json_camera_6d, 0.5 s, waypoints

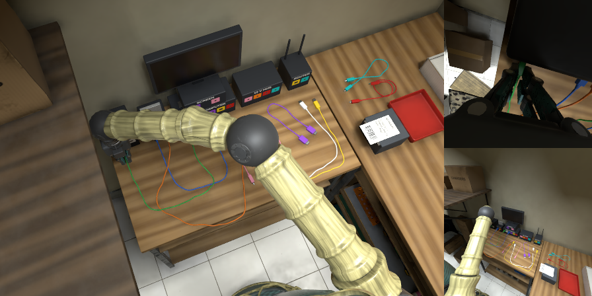R -332 26 1354, 1 39 92, 93 -34 13, 10. Camera 1320, -1 -38 -92
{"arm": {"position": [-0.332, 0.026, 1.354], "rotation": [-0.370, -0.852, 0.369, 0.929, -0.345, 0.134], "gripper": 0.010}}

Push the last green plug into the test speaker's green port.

{"arm": {"position": [-0.341, 0.007, 1.361], "rotation": [-0.372, -0.865, 0.338, 0.928, -0.346, 0.135], "gripper": 0.000}}
